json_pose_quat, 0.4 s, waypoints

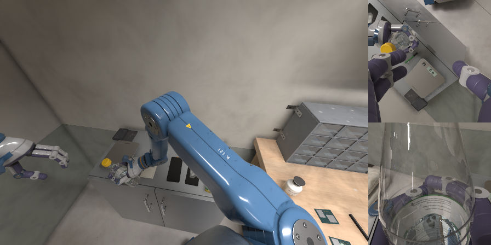R 585 30 150, 32 87 -37, 94 -34 -1, 0, tips 0 -3 140, 12 3 142, -12 3 142. L 590 156 334, -14 -36 -92, 14 92 -38, 60, tips 0 39 145, 12 -38 146, -12 -38 146. Camera 150 -49 743, 62 -45 -65, -58 -82 1
{"right": {"position": [0.585, 0.030, 0.150], "rotation": [0.324, -0.679, -0.474, -0.458], "gripper": 0.000, "thumb": [0.000, -0.003, 0.140], "index": [0.012, 0.003, 0.142], "middle": [-0.012, 0.003, 0.142]}, "left": {"position": [0.590, 0.156, 0.334], "rotation": [0.054, -0.081, -0.977, 0.188], "gripper": 0.060, "thumb": [0.000, 0.039, 0.145], "index": [0.012, -0.038, 0.146], "middle": [-0.012, -0.038, 0.146]}}

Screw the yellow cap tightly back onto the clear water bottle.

{"right": {"position": [0.590, -0.066, 0.148], "rotation": [0.234, -0.713, -0.386, -0.536], "thumb": [0.000, 0.016, 0.128], "index": [0.012, -0.010, 0.135], "middle": [-0.012, -0.010, 0.135]}, "left": {"position": [0.587, 0.188, 0.341], "rotation": [0.056, -0.081, -0.978, 0.182]}}
